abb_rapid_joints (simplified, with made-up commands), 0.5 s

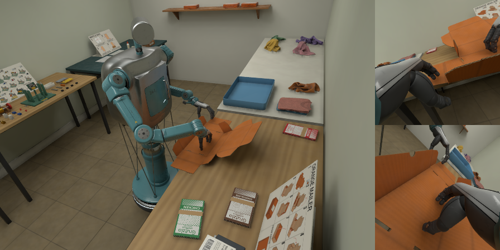R joints 46 19 -58 79 70 -62 -50, 449 -21 777, 1 0 -100, 1 100 1, 68, tips 18 4 124, 21 88 125, 4 86 125. L joints -33 10 6 123 30 -25 8, 333 244 777, 37 -35 -86, -92 -25 -29, 66, tips 15 -7 124, 21 -87 125, 4 -88 126. Torso joints 316. Base. Camera 978 -1041 1686, -44 71 -55, 87 48 -9
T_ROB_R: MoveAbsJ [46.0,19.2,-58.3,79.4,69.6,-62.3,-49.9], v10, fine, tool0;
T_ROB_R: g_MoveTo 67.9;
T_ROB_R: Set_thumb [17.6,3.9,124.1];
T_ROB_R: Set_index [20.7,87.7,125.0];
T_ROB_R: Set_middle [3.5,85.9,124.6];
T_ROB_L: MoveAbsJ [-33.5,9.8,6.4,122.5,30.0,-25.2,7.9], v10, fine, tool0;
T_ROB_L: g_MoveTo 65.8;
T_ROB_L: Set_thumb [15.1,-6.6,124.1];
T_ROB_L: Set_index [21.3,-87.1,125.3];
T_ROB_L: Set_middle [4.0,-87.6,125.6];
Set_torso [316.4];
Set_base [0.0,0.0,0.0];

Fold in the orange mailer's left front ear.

T_ROB_R: MoveAbsJ [44.8,18.8,-58.7,76.8,70.0,-61.2,-52.6], v30, fine, tool0;
T_ROB_R: g_MoveTo 64.0;
T_ROB_R: Set_thumb [15.6,7.9,125.0];
T_ROB_R: Set_index [21.5,86.9,125.2];
T_ROB_R: Set_middle [3.7,87.0,125.6];
T_ROB_L: MoveAbsJ [-22.1,14.1,2.4,122.2,31.6,-40.6,20.2], v150, fine, tool0;
T_ROB_L: g_MoveTo 45.2;
T_ROB_L: Set_thumb [15.2,-16.1,124.2];
T_ROB_L: Set_index [21.3,-79.1,125.4];
T_ROB_L: Set_middle [4.0,-81.7,124.7];
Set_base [-0.1,0.0,0.0];
